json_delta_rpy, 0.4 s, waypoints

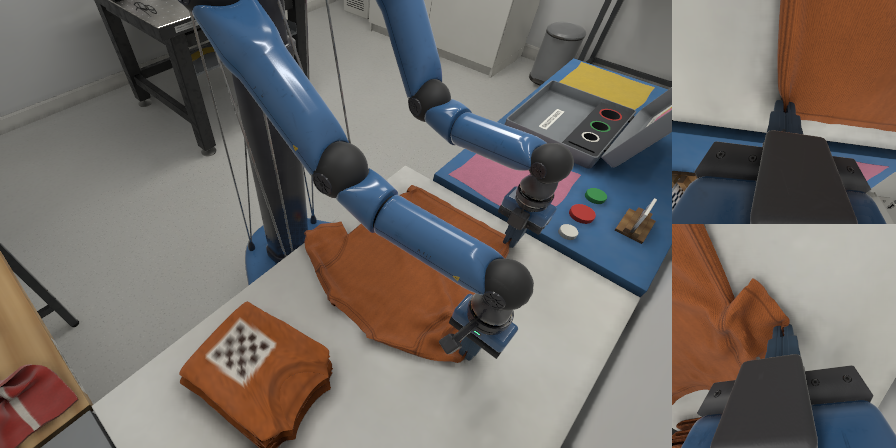R 667 -171 14, 0 0 -100, 100 0 0, 3. L 593 120 25, 0 0 -100, -100 0 0, 4. Base. Camera 720 -577 738, -47 47 -75, 71 70 0

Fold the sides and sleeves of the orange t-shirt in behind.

{"right": {"position": {"x": -3.7, "y": 0.1, "z": 19.1}, "rotation": {"roll": 0.0, "pitch": -2.6, "yaw": 0.0}, "grip": 0.05}, "left": {"position": {"x": -1.1, "y": 0.1, "z": 7.5}, "rotation": {"roll": -0.4, "pitch": -2.2, "yaw": 0.0}, "grip": 0.06}, "base": {"forward": 0.0, "left": -0.1, "turn_left": 0.0}}
